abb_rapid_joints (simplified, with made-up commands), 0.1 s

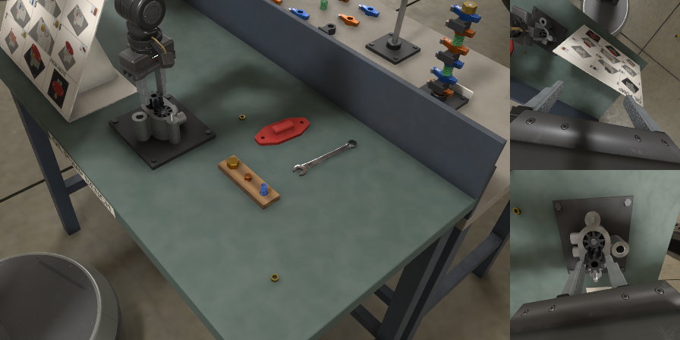R joints 92 44 -124 126 -62 -17 87, 383 -296 99, 1 0 -100, -99 16 -1, 38. L joints 147 -7 -130 98 -33 50 -159, 457 -8 447, 0 0 -100, 0 100 0, 110. Torso joints 855. Base. Camera -300 -933 803, 61 34 -72, 50 -86 2
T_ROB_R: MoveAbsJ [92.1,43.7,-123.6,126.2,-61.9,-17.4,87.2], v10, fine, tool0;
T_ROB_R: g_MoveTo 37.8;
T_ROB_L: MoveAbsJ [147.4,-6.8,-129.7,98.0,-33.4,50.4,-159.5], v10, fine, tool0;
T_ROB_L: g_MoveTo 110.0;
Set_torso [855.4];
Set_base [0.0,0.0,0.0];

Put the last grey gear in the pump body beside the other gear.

T_ROB_R: MoveAbsJ [90.8,43.5,-123.7,125.2,-61.3,-18.3,86.4], v60, fine, tool0;
T_ROB_R: g_MoveTo 27.8;
T_ROB_L: MoveAbsJ [147.5,-6.8,-129.7,98.0,-33.4,50.4,-159.5], v10, fine, tool0;
Set_base [0.2,0.0,0.0];
